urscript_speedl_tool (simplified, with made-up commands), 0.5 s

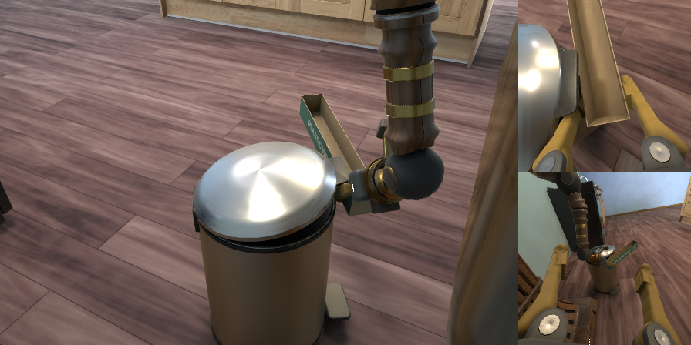R 522 198 435, -89 7 44, 43 41 81, 100. L 159 488 605, -14 70 70, 98 0 20, 47. Camera 848, -1 59 80, 100 2 0

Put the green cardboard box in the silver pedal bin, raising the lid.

right: speedl(in_tool([0.000, 0.000, 0.000, 0.00, 0.00, 0.00]), a=5)
right: rq_move(0)
left: speedl(in_tool([0.137, -0.061, -0.136, -0.05, -0.29, 0.07]), a=5)
left: rq_move(140)
